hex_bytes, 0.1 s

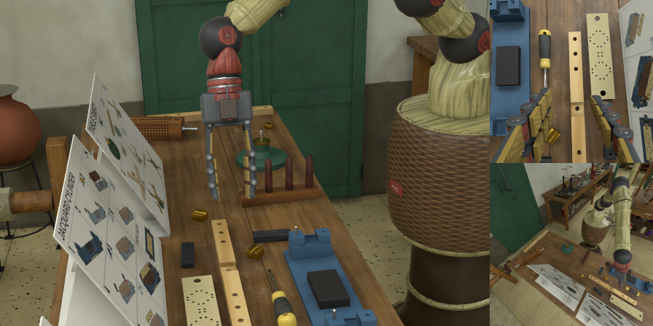R -40 563 1195, 5 93 -37, -99 -1 -14, 50. Base. Camera 1536, -1 39 92, 100 3 0

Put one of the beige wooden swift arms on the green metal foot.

7DE7FE8568008008009E3800800800
